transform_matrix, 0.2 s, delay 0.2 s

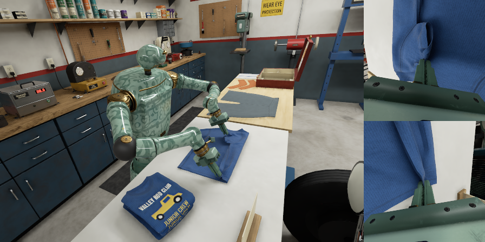R 613 -206 26, 55 1 -83, 83 0 55, 3. L 544 140 34, 47 0 -88, -88 0 -47, 3. Base. Camera 822 -821 631, -46 76 -45, 87 48 -8
right matrix: -0.006 0.832 0.554 0.613 1.000 0.001 0.010 -0.206 0.008 0.555 -0.832 0.026; gripper: 0.003
left matrix: 0.002 -0.882 0.472 0.544 -1.000 -0.005 -0.004 0.140 0.005 -0.472 -0.882 0.034; gripper: 0.003
base: 0.000 0.000 0.000

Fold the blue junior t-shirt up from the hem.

right matrix: -0.006 0.865 0.501 0.612 1.000 0.001 0.010 -0.207 0.009 0.501 -0.865 0.026; gripper: 0.018
left matrix: 0.008 -0.906 0.423 0.543 -1.000 -0.008 0.000 0.140 0.003 -0.423 -0.906 0.035; gripper: 0.018
